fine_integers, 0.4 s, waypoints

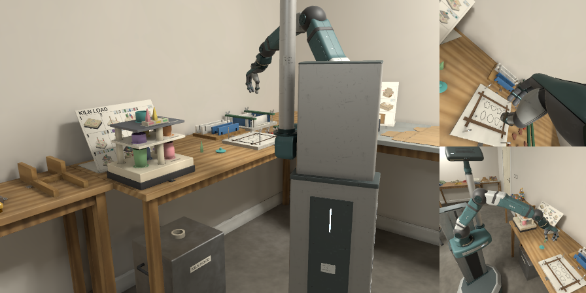R 509 489 1103, 14 -3 -99, 55 83 5, 28, tips 15 26 125, 21 68 125, 4 69 126. Base. Camera -1324 -154 1326, 88 40 -25, 41 -91 -3
50925,48883,110324,8743,28655,194,2808,1506,2555,12471,2141,6844,12542,362,6883,12577,0,0,0

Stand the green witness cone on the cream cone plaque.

43937,59347,101185,3861,28512,137,2834,1511,2531,12473,2138,6851,12540,364,6891,12574,12,0,-1
